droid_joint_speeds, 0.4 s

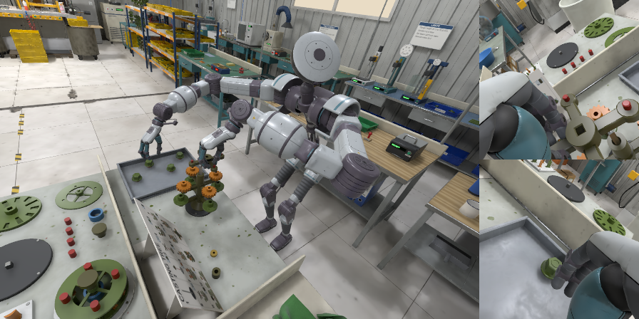R joints 109 60 -91 84 85 -42 7, 850 -388 875, -1 5 -100, 94 34 1, 51, tips 21 22 153, 34 93 154, 9 93 154. L joints 118 42 -79 113 61 -85 66, 739 73 1086, -1 -1 -100, -100 7 1, 12, tips 22 -43 152, 34 -75 154, 9 -75 154. Torso joints 422. Base. Camera 1133 719 1643, -53 -63 -57, -81 57 12

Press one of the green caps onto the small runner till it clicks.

[-0.07, 0.00, 0.00, -0.28, 0.21, 0.10, -0.43, 0.57, 0.000, 0.000, 0.000, 0.000, 0.000, 0.000, 0.000, 0.000, 0.000, 0.01, -0.12, -0.02, -0.13, -0.05, -0.06, 0.07, 1.00, 0.000, 0.000, 0.000, 0.000, 0.000, 0.000, 0.000, 0.000, 0.000, -0.001, 0.000, 0.000, 0.000]
